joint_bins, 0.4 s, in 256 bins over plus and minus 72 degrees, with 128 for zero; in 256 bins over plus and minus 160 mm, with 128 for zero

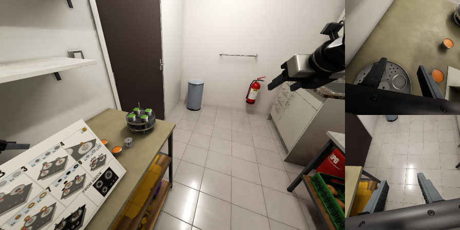R joints 73 78 -39 114 68 -91 -138, 469 -415 405, 69 -18 -71, -26 -97 0, 57. L joints 75 65 -84 46 -53 47 -55, 588 554 166, 67 -22 -71, -31 -95 0, 60. Torso joints 466. Base. Camera 129 -13 542, 84 -12 -53, -14 -99 0

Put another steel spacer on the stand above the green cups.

128 128 128 128 128 128 128 132 105 144 135 140 148 121 107 140 128 128 128 128
